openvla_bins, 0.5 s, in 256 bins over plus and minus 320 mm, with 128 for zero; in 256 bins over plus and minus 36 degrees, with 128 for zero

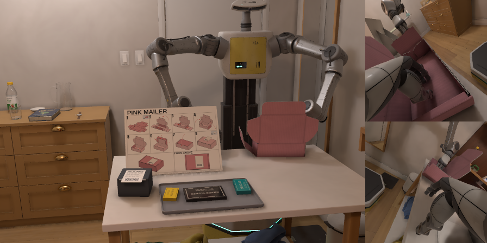R 128 100 1921, 12 96 24, 99 -10 -9, 92, tips 10 -3 133, 26 104 136, 7 107 135, -11 43 72. L 513 135 1898, 2 97 25, 100 -2 -3, 27, tips 15 -29 134, 26 -72 135, 7 -72 135, -11 -43 71. Base. Camera 633, -2 -97 -25

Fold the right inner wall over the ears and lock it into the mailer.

130 115 125 127 130 122 132 129 135 128 128 121 128 128 121 128 128 128 128 128 128 128 128 128 128 28 128 124 127 128 131 127 128 130 127 128 128 126 128 128 128
